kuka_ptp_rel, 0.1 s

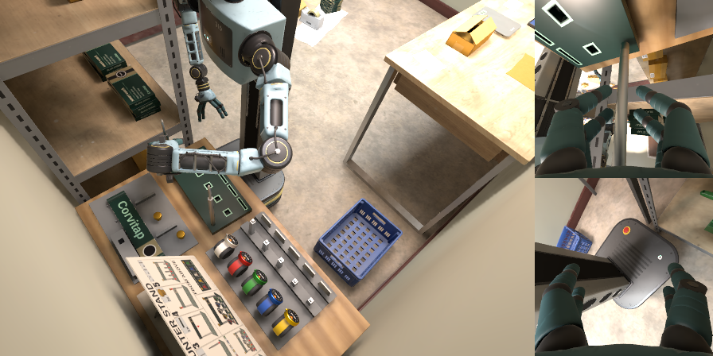R joints -23 52 -62 88 123 -8 5, 63 -168 591, 6 61 -79, 63 -64 -45, 112, tips 19 -66 131, 19 66 131, -19 66 131, -19 -66 131. L joints 45 57 -47 99 112 -90 -168, 407 178 972, -30 -63 -71, 92 -39 -4, 31, tips 18 23 131, 19 -23 131, -19 -23 131, -19 23 131. Torso joints 726. Base. Camera 589 856 1880, -36 -39 -85, -82 57 9

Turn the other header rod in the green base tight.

R: PTP_REL {A1 0.07, A2 0.05, A3 -0.08, A4 0.04, A5 -0.01, A6 0.03, A7 0.07}
L: PTP_REL {A1 2.62, A2 0.62, A3 0.00, A4 0.63, A5 1.92, A6 -1.24, A7 1.87}
L: GRIP(30.6)
